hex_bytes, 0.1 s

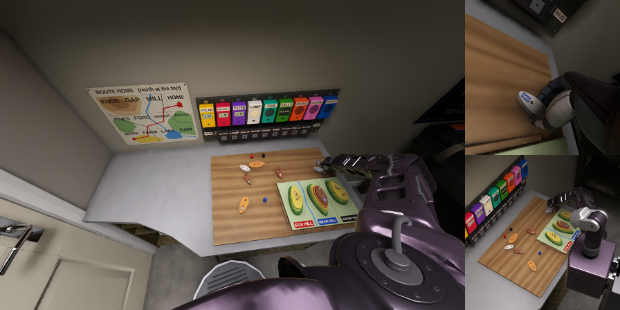R 463 660 453, 0 100 0, 44 0 90, 25, tips 13 18 104, 18 56 105, 3 56 105, -11 51 103, -24 55 92. Base. Head -17 50. Camera 684, 0 77 64, 100 0 0

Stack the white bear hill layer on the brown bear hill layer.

800800800800800800E2880185B7E88007DB7F48007E67F47FF81380F800800800800800800800800
